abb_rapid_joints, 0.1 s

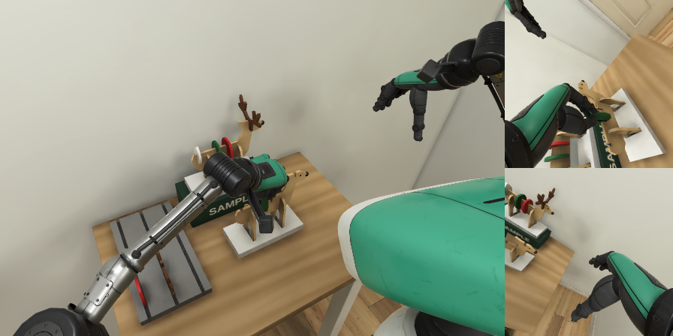R joints 95 60 -31 118 -101 115 -136, 453 -266 318, 0 0 -100, 100 0 0, 96, tips 15 -12 123, 21 106 124, 4 106 125, -13 107 122, -28 104 102. L joints 98 48 -71 118 84 -57 -17, 504 14 163, 39 -6 -92, -12 99 -11, 2, tips 16 -36 125, 25 -52 126, 6 -54 126, -10 -42 57, -22 -41 53. Torso joints 157. Base. Camera 51 272 730, 65 -32 -68, -43 -90 2
T_ROB_R: MoveAbsJ [95.1,60.5,-30.5,117.8,-101.4,114.6,-136.4], vmax, fine, tool0;
T_ROB_R: g_MoveTo 96.0;
T_ROB_R: Set_thumb [15.0,-11.9,123.1];
T_ROB_R: Set_index [21.1,105.6,124.2];
T_ROB_R: Set_middle [4.0,106.2,125.3];
T_ROB_R: Set_ring [-12.5,106.7,121.6];
T_ROB_R: Set_little [-28.1,104.4,102.2];
T_ROB_L: MoveAbsJ [98.3,48.0,-71.4,118.3,83.9,-57.2,-17.4], vmax, fine, tool0;
T_ROB_L: g_MoveTo 2.0;
T_ROB_L: Set_thumb [15.5,-36.2,124.7];
T_ROB_L: Set_index [24.8,-52.3,126.2];
T_ROB_L: Set_middle [6.0,-54.1,125.6];
T_ROB_L: Set_ring [-9.9,-42.0,57.5];
T_ROB_L: Set_little [-21.8,-40.7,52.6];
Set_torso [156.8];
Set_base [0.0,0.0,0.0];

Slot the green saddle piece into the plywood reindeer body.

T_ROB_L: MoveAbsJ [97.6,48.4,-71.7,118.9,83.1,-56.6,-17.4], vmax, fine, tool0;
T_ROB_L: g_MoveTo 0.4;
T_ROB_L: Set_thumb [17.6,-45.1,122.3];
T_ROB_L: Set_index [23.3,-46.8,124.3];
T_ROB_L: Set_middle [5.8,-50.5,124.0];
T_ROB_L: Set_ring [-10.1,-41.6,57.5];
T_ROB_L: Set_little [-21.4,-40.7,52.5];
